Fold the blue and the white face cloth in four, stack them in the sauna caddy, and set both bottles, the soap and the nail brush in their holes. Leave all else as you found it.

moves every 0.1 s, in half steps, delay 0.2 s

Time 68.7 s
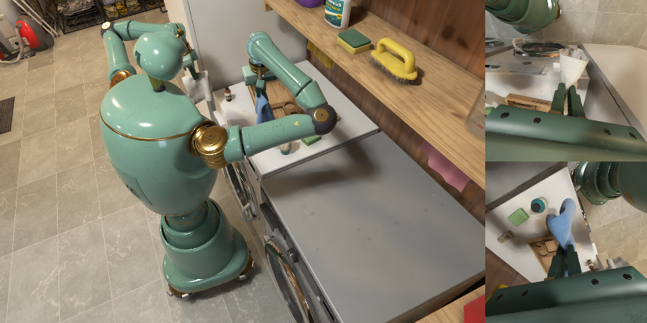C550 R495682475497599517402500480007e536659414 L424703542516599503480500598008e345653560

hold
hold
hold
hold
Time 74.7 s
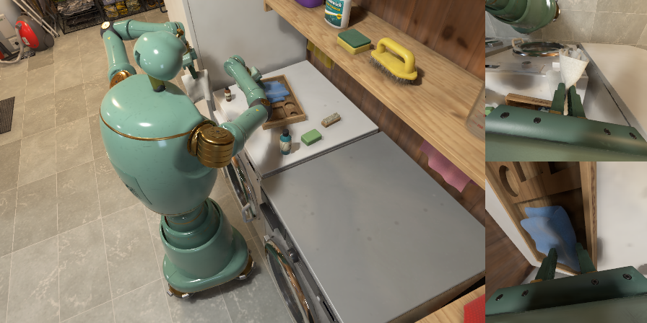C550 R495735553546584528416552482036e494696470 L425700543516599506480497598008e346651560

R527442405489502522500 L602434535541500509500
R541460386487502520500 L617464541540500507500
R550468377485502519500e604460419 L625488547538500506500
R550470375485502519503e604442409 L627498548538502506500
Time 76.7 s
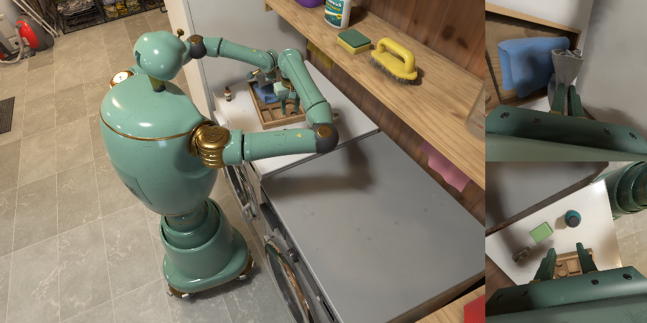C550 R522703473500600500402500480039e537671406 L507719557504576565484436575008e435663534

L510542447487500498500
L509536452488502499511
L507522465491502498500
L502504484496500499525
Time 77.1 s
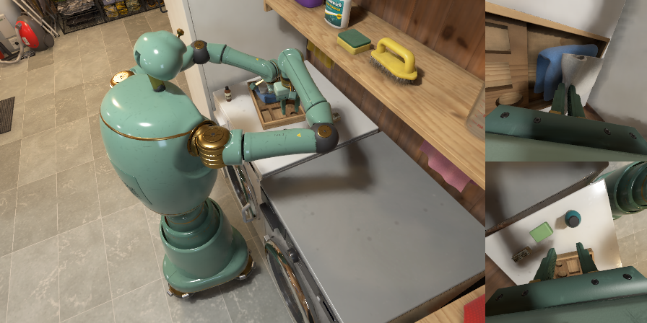C550 R522703473500600500402500480039e537671406 L509728546505581558483444581008e438667530

L499494492498500499500
L500488490498500499500
L502466484494500498500
L500442477490500497500
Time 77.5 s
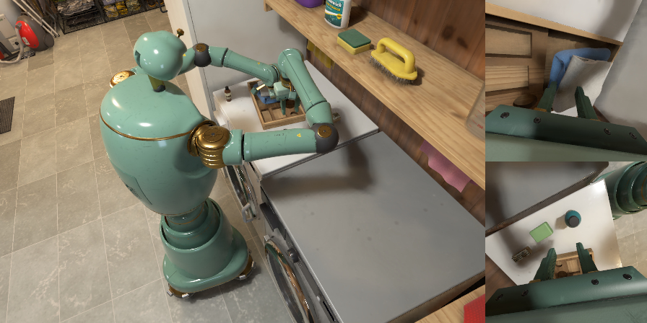C550 R522703473500600500402500480039e537671406 L510731541506583555483447583036e439668529

L475432476487500498500
L444438478486498499503
L408462485484498501500
L382486493486498502500
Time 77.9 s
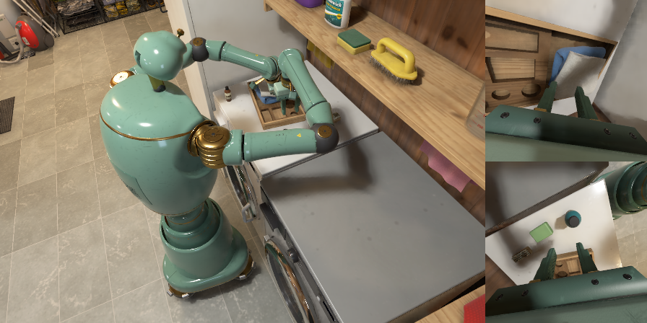C550 R522703473500600500402500480039e537671406 L509721537508587550482452586036e436662531

L370498499485498504500
L369500504485498504500
L370502506485498504500
L369502511486498505500
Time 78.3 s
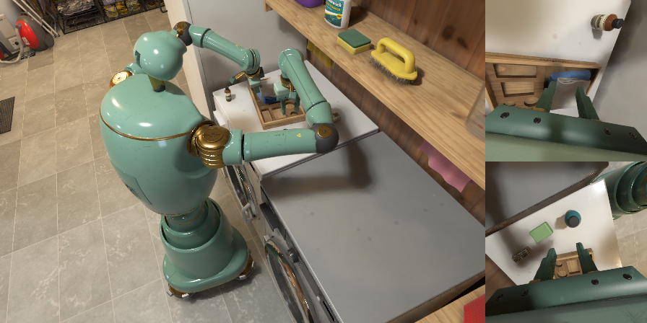C550 R522703473500600500402500480039e537671406 L487717535508591541482461590039e421652547

L368500515485498506500
L370502519482498507500
L370502522481498505500
L371502525482498504500
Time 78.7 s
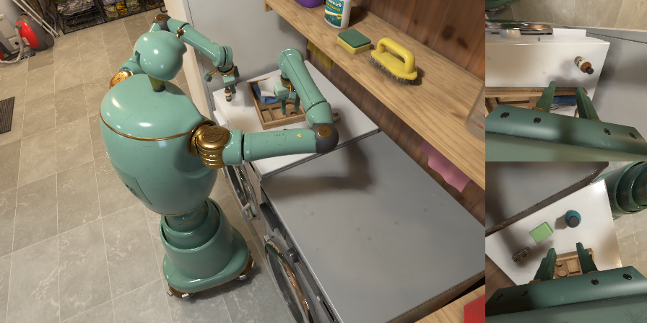C550 R522703473500600500402500480039e537671406 L461717537506595532482470594039e398649559

L371502525484498505500
L372502526482498507500
L376502534481498505500
L385502546478498506500
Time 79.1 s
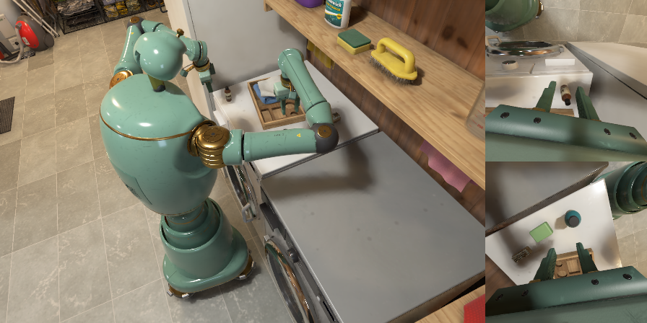C550 R522703473500600500402500480039e537671406 L435717542504598520481482596039e369653564

L408504555478498506500
L435504556481498505500
L465504536
L486502515498498503500
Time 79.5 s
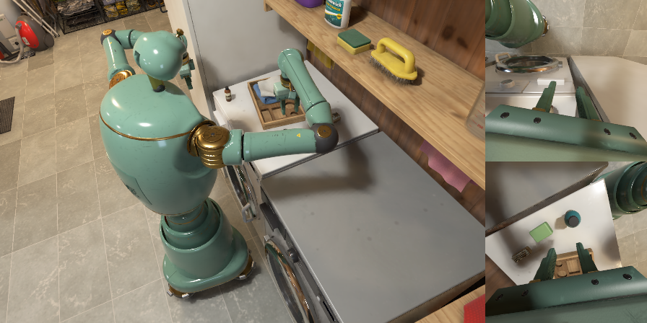C550 R522703473500600500402500480039e537671406 L412717551502600505481496598039e340662559

hold
hold
hold
hold
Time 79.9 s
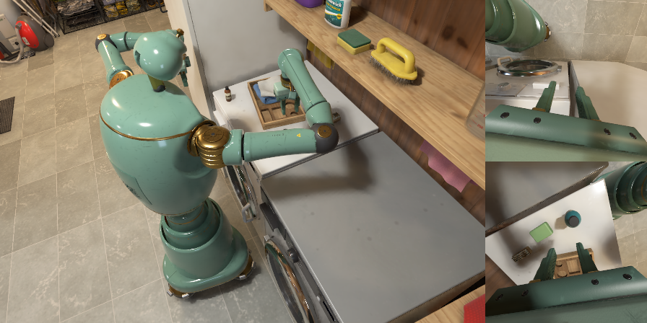C550 R522703473500600500402500480039e537671406 L408718556500600500480500598039e335664557

R499500502
L499500502
hold
hold
R498500499
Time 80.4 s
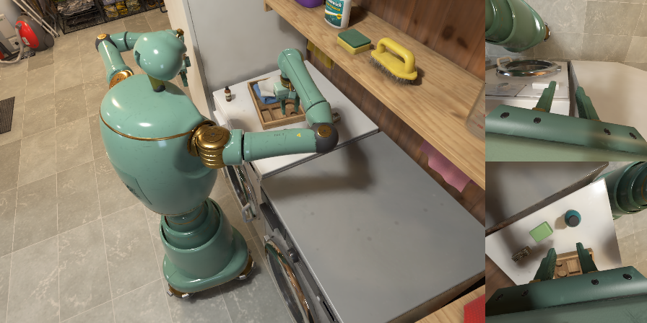C550 R522703473500600500402500480039e537671406 L408718556500600500480500598039e335664557

hold
R486504515502500501503
R465510543504500501500
R440518572509500502505
R423522592512498501500
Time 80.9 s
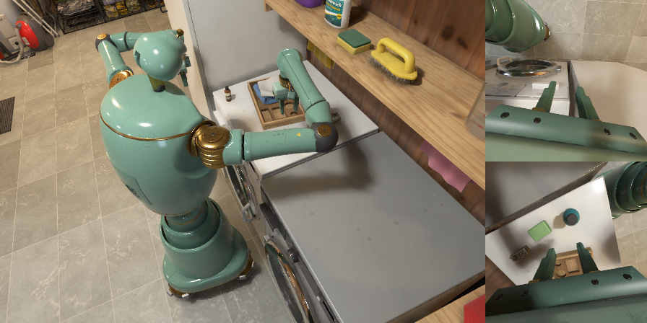C550 R520704475499600501402500480042e537671407 L408718556500600500480500598039e335664557

R414524603513498502504
R410526605515500504500e469534604
R410526605515500504503e460540603
R410526605515500504500e449542600
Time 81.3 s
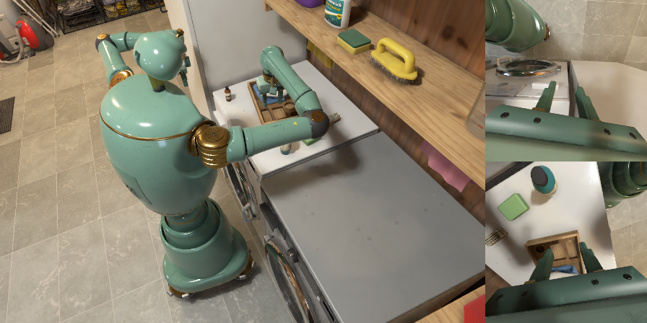C550 R504709495498600508402500479049e535674425 L408718556500600500480500598039e335664557

R411526608516500502503e442538596 L500498500
R409526607516500502500e434538590
R410526605515498504504e428538586
R412524606515498504500e420536580
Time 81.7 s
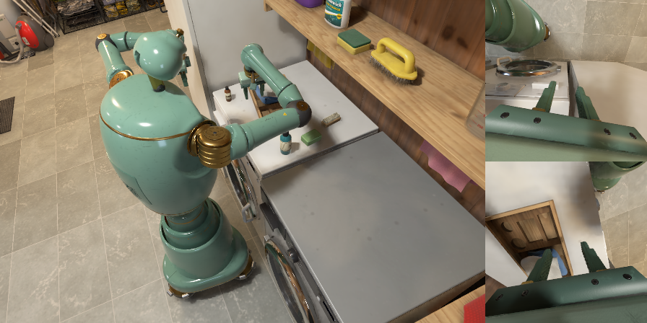C550 R486715517496598517402500479055e525682446 L408718556500600500480500598039e335663557

R412524606516500502503e412534574
R410524605518500503500
R416522597516500502500
R429518584514500501500
